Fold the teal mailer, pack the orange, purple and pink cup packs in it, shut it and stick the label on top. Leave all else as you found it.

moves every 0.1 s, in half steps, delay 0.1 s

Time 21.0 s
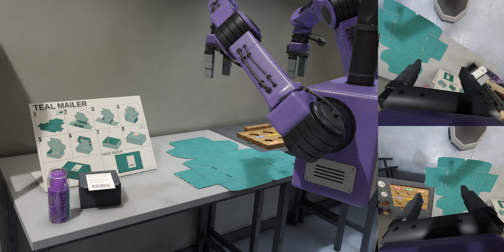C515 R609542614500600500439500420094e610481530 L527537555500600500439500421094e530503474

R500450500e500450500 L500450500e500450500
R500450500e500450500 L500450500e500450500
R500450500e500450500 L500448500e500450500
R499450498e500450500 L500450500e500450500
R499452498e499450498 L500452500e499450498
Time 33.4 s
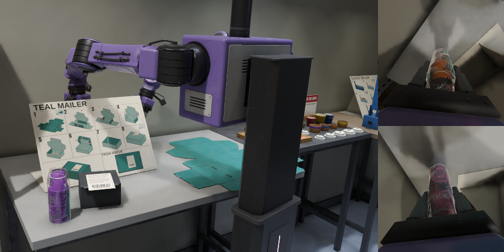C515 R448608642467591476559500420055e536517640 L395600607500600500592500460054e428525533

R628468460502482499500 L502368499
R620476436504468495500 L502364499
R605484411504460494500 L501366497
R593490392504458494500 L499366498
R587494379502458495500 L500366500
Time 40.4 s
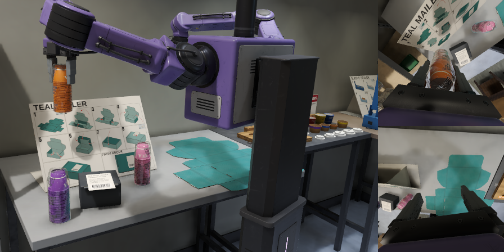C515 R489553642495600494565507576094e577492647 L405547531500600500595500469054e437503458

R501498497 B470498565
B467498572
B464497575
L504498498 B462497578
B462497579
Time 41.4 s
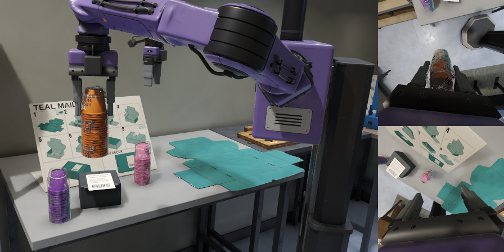C515 R470552576499600493516507598094e543492627 L457547437500600500597500523054e520503392

B475498552
R500502504 L498500505 B479499543
B484499532
B490499522
R497502504 L496500505 B495499511
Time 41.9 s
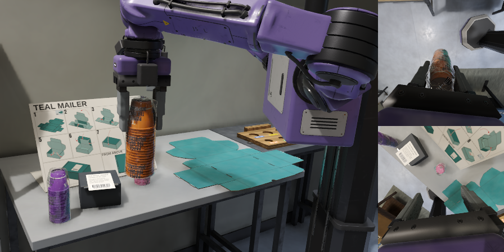C515 R473552555500600493500507600094e535492616 L482547416500600500592500538054e555503381

R497502504 L493500504 B498499500
R497502504 L495500503 B497500489
B495500478
R504498503500502500500 L502498504 B492500467
R505498504 B489500457
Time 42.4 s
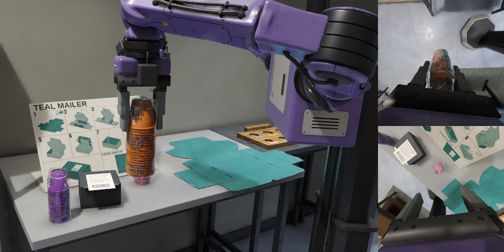C515 R476553559500600493503507600094e539492617 L480547420500600500594500535054e555503381

B487500447
R502500504 B485500438
L499500503 B483501431
B481501424
R504498500 B480501420
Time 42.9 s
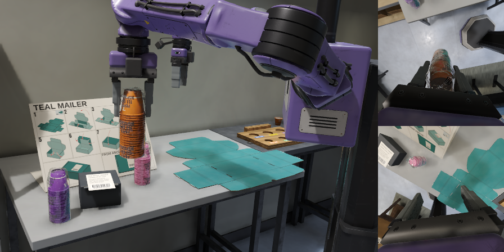C515 R498553584498600493525507597094e569492626 L472547447500600500599500515054e539503392

R504498500 L503496501 B479501418
B479501415
B479501415
R500500500 L500500500 B480502416
B480502420
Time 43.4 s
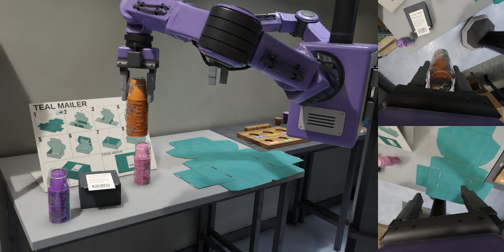C515 R535552608496600494552507585094e615492628 L471547485500600500599500485054e518502413

B481501425
B483501433
B485501439
B487501448
R496500500 L496502497 B489501458
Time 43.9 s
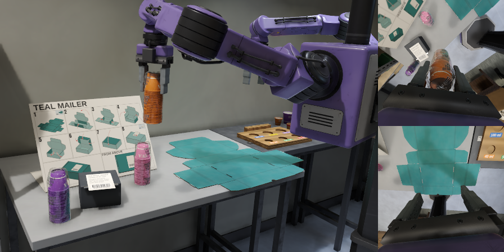C515 R572552619495600495571507570094e655492618 L479547516500600500592500461054e506502435

B492501469
L498500496 B495500480
R496500497 B497500491
L496500497
hold
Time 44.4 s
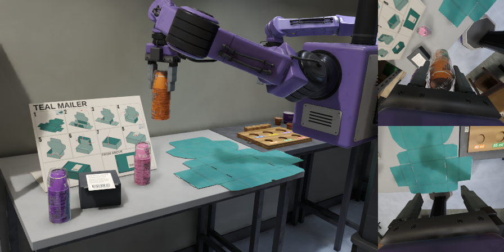C515 R584552621494600495577507563094e670492611 L483547526500600500588500453054e502503445

L499500498
R500500500
hold
hold
hold
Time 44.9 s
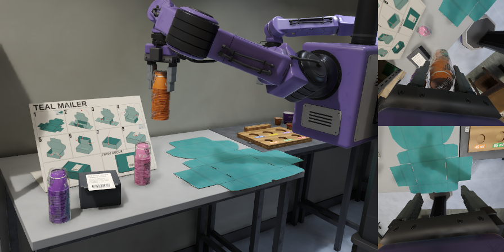C515 R584552621494600495577507563094e670492611 L482547525500600500588500453054e503503445

hold
R500504500 L500504500
R500516500e500516500 L500514500e500516500
R500530500e500530500 L500530500e500530500
R500544500e500544500 L500544500e500544500
R500554500e501550502 L500554500e499550498
R500556500e501550502 L500556500e499552498
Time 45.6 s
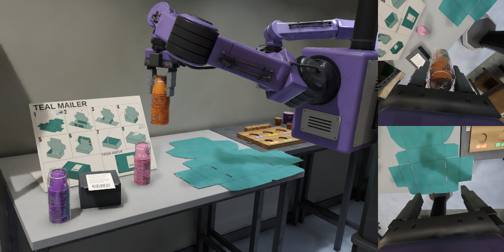C515 R583557621494600495577507563094e669496612 L482552525500600500589500453054e503507444

R500552500e500548500 L500552500e500550500
R500552500e500550500 L502550499e500550500
R502552499e500550500 L502550499e500550500
R502548499e500550500 L500548500e500548500
R500546500e500548500 L500548500e500548500
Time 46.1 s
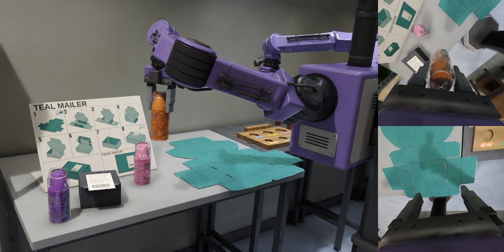C515 R583570621495600496577507563094e669508612 L482564525500600500588500453054e502519444

R500546500e500548500 L500548500e500548500
R500548500e500548500 L500548500e500548500
R500546500e500548500 L500546500e500548500
R500548500e500548500 L500546500e500548500
R500546500e500548500 L502546499e500548500
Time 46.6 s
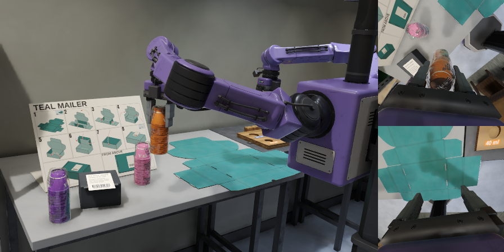C515 R584581621494600496577507563094e669519612 L482575525500600500589500453054e502530444

R500548500e500548500 L502548499e500548500
R500546500e500548500 L500546500e500546500
R500538500e501544497 L500538500e501544502
R500526500e501534497 L500524500e501534502
hold
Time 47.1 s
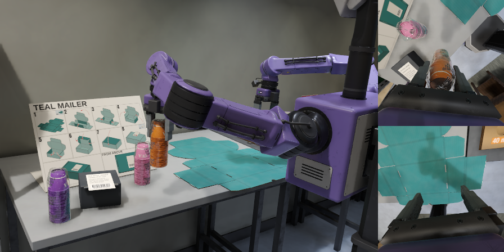C515 R583591621494600495577507563094e669529612 L482586525500600500589500453054e503540444

L500502500
R502500499
hold
hold
hold
L500526500
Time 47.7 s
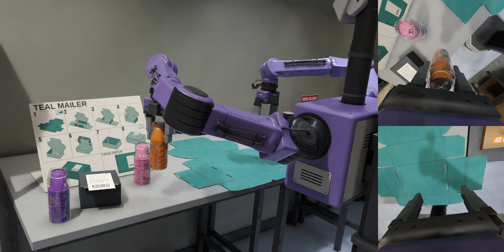C515 R584592621494600496577507563094e669531611 L482587525500600500589500453054e503543445

L499554503
L499582503
L497596504
L496596502
L498586501
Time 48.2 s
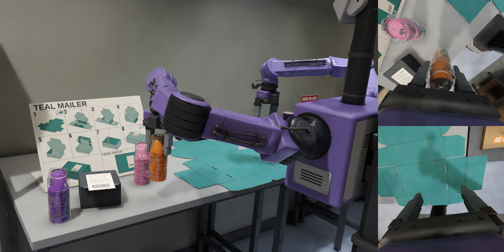C515 R584592621494600496577507563094e669532611 L482599526500600499589500453054e501547444

L500562500
L500542500
L500522500
L500508500500500500530
hold
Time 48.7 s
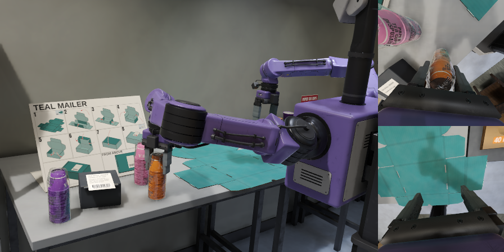C515 R584592621494600496577507563094e669532611 L482613526500600500589500453054e501550445

hold
hold
hold
hold
L500470500500500500504
L500436500500500500510
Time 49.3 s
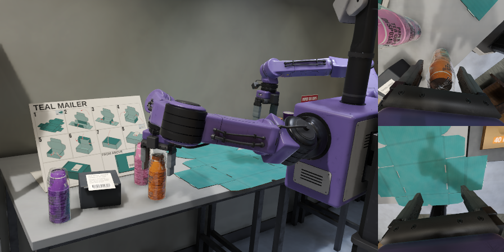C515 R584592621494600495577507563094e669532611 L482613526500600499589500453085e500550445

L501396502
L507378505500498500500
L521388523500486500500
R499502503 L540416547502472499500
R499510516 L562456576501460497500
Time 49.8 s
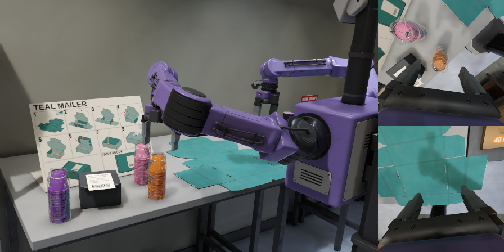C515 R584592621494600496577507563094e669532611 L484591528500600500591500458094e502544446

R498520532500502500500 L577486598501454497500
R499530550 L580512612501450497500
R498538562 L574526619503448496500
R498542566500502500500 L564538625503448496500
R499542568500504500500 L556548627502448495500
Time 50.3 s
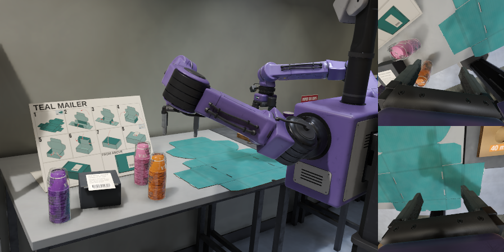C515 R583598630495600495578507563094e668534613 L500590551501600501600499494094e501536464

R498544566 L550552629502448495500
R498546562501504502500 L549554630504448495500e517530621
R496552554 L549554630503448496500e526538621
R496556545503504501500 L547556627503448496500
R493564535 L541560620503448496500
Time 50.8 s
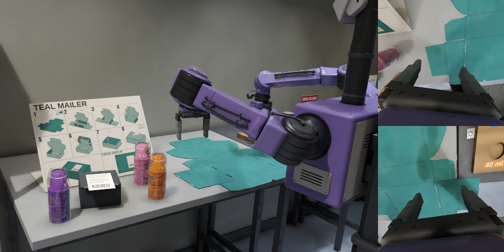C515 R582609644494600495579507561094e663540616 L511601580504600502594495534094e504539493

R493570526 L535572608503452496500
R493574517500502500500e482538509 L520594582504466498500
R493574513e484538508 L505614554502482499500
R493568508e488536506 L493616530
R494554505 L489598517503498501500
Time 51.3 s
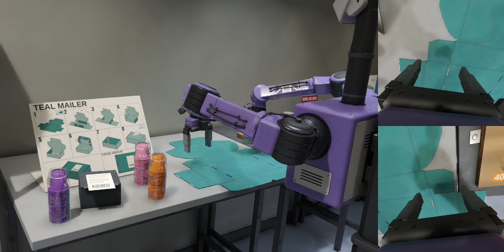C515 R581625649495600495580507559094e658548618 L516620600506600503581493559094e513551514

R496532502 L490562507
hold
hold
hold
R500500500
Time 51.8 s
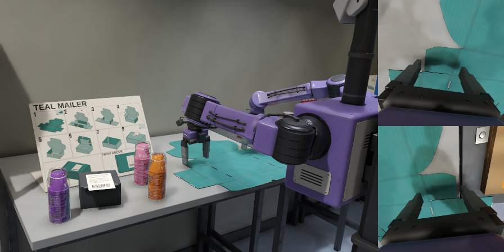C515 R580631649495600496580507559094e656552618 L515631602506600504580493559094e514559517

R500504500 L498504501
R499516498502502499500 L499516503498502501500
R499528494 L501530502
R496530493 L504530503499502503500
R495522494500502500500 L504524503
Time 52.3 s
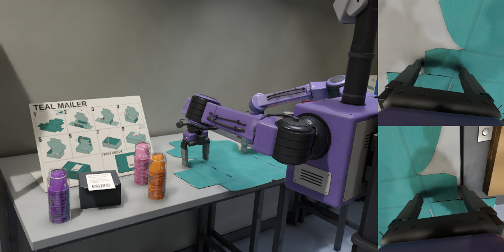C515 R580634649495600496581506559094e656552618 L515634602505600503581494558094e515560518

R492512493 L507512505
R488512490 L511510508
R485510488 L514510511
R483510489 L515508512
R486508489
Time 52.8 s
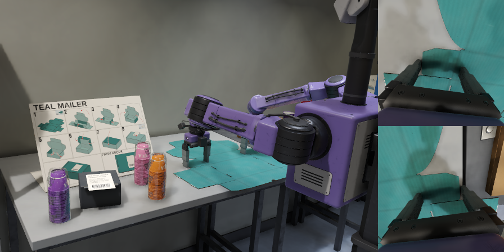C515 R579635648497600498581504558094e654552618 L516635602503600502581497558094e516561520

R487506493 L508506507
R487498493 L508496507
R486488489 L507488505
R475480481 L498480496
R464476469 L491476487
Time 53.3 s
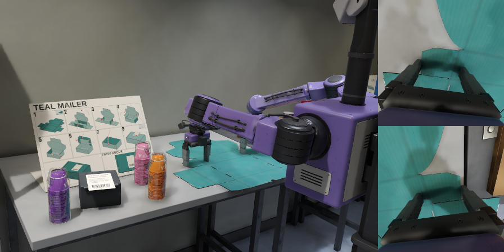C515 R579634648497600498581504558094e653552618 L515634603503600502581497559094e516561520

R457476459 L485476479
R452478455 L483478475
R447472453 L485476479
R445468454 L490470485
R450464458 L505466497
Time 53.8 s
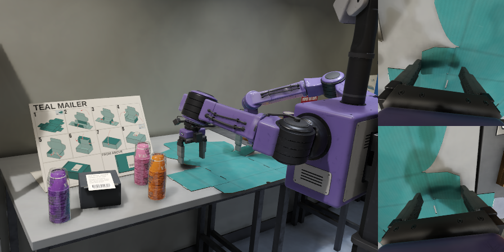C515 R571629641497600498581503558094e649549617 L510629597502600503581497558094e512557514

R462470470e489496497 L516470505504502494500
R495494496491500513500 L497494495507502487500
R526524516485500519500 L471522479511500481500
R531550520482500523500 L466548477513500478500
R515554512484500522500 L480554488514500479500
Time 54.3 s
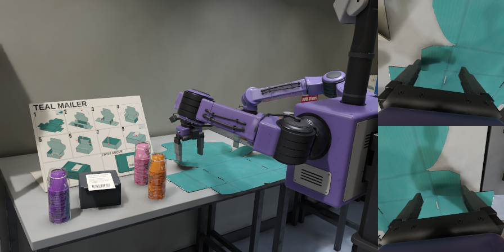C515 R570626639491599494581511558094e650548617 L507627594509599506581489558094e509555510

R503540501490500516500 L498540496511500486500
hold
hold
hold
hold
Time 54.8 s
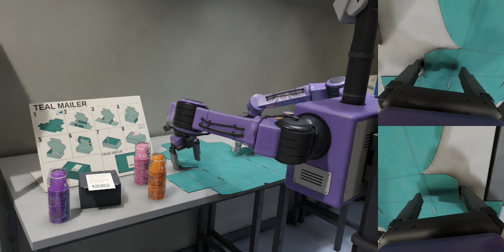C515 R571632640483598488579521557094e655554619 L506633594517598512580479557094e505561505

R490500494497500504500 L509500509503500496500
R482496487495500507500 L519494515505500493500
R476478483489500514500 L523476518509500487500
R477456485487500518500 L522456516513500482500
R469438480483500524500 L530440519517502476500
R465438475483500524500 L537440524517502476500
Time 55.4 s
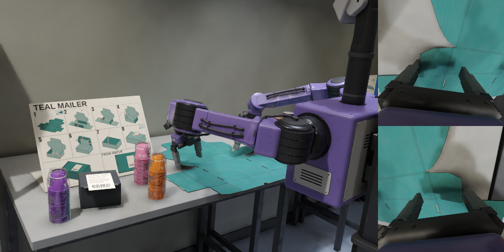C515 R569629639477596484578528556094e657554619 L508629596522596516578472556094e504561504

R462448474487500518500 L538448526512500480500
R460456474492500511492 L540456529508500489492
R458468470 L541470528
R460482471499500503476 L540484526501500497481
R464498473e475506499 L538498526
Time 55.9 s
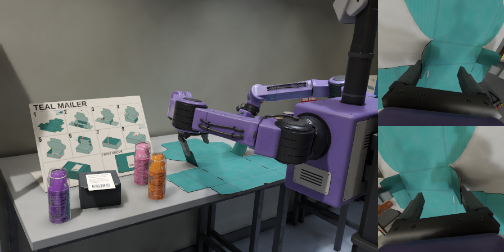C515 R560618633466591476574541553086e656552618 L517618602534591524574458553086e505560505

R466510477498500501485e475514499 L535510525500500500485
R468522476498500501500e472512498 L532522524
R469532480500500500487e470512498 L531532520500500500487
R475542481504500498500 L524542517499500503500
R480548488506500495490 L518548513496500506490
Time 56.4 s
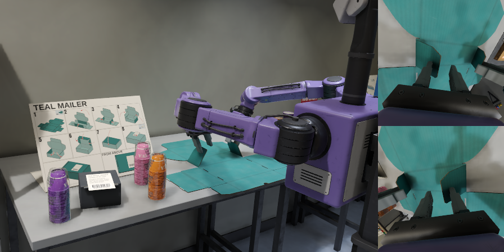C515 R552620627466591475574542553042e650553618 L525620607534591524574458553042e508562510

R489550492506500490500 L511548508494500510500
R496542497508500489500 L504544503492500511500
R500530500 L500530500
R503514501504500495500 L496512497
R510488506 L490482489499500503500
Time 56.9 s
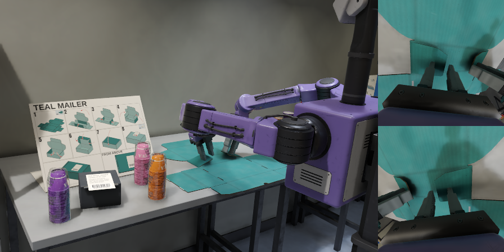C515 R550630625472594480576535555032e644555617 L527630609529594520576465555032e512564515

R518464509499504498497 L480450479499498503497
R530440514495530489500 L469416466497484504500
R537424515492558480500 L467398454494470505500
R539418511492580471503 L481408431492458506500
R541422501493590468509e509422478 L500432408490452507496
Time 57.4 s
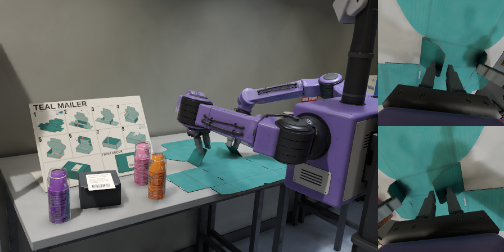C515 R554621628474595482586531541029e647548616 L522618604524595521572468561029e507557509

R542440476493596468500e509424473 L518460385493448508500
R543462451495598469505 L533474375493448508493
R532492434499598471500 L553488379495448507500
R518516430502598474506 L571498389496448506494
R497544437503598476500 L592512408496448506500
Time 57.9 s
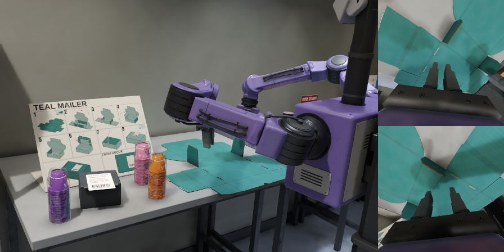C515 R563610622488599492595509470043e649531610 L527608580510597523545475586018e499547487

R483564448505594479500e416474453 L608520422499448507496
R480582465505570484500e419502469 L617524431501448506500
R485588479504542491500 L620526432503448505494
R492580488 L619528435505448504500
R495566494 L617534435505448506500
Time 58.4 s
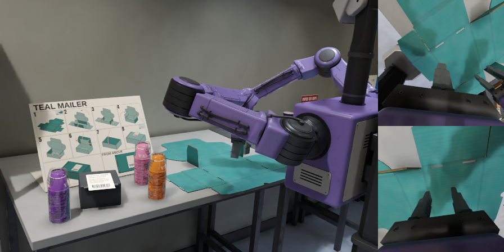C515 R561624611500600500560500420049e633526601 L551612562494597524508476597000e500543486

R499548498 L605552442507454505500
R500536500 L589572450506462504500
R500528500 L568580461504476500500
R500524500 L549572473
R500522500 L528546484
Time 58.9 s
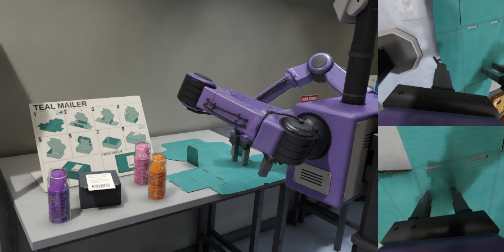C515 R561635610500600500558500419049e628531602 L573624550482595525477471593000e509544507

L511522495
hold
L497502504500500500500
hold
hold
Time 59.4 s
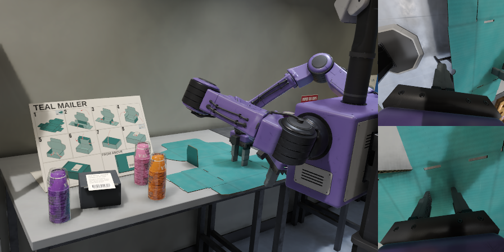C515 R561635610500600500558500419049e628531602 L577630547482595525476471592000e512547512

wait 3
L494500505
hold
hold
L497502504
hold
hold
L492532511
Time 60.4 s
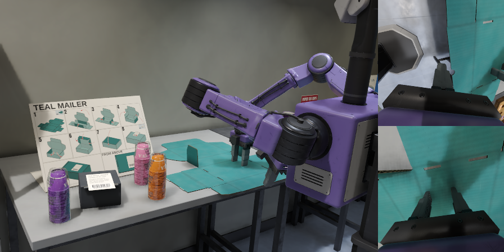C515 R561635610500600500558500419049e628531602 L577630548482595526476470592000e511547511

R500520500 L486562521
L482570527
L481556528
L483532524
L485514519
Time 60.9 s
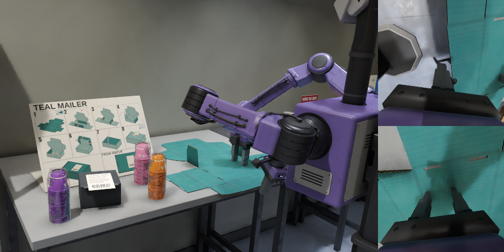C515 R561635610500600500558500419049e628531602 L574641551482595525476471593000e512553513

L490490512
L493470508
L491448513
L486436521
L479432533
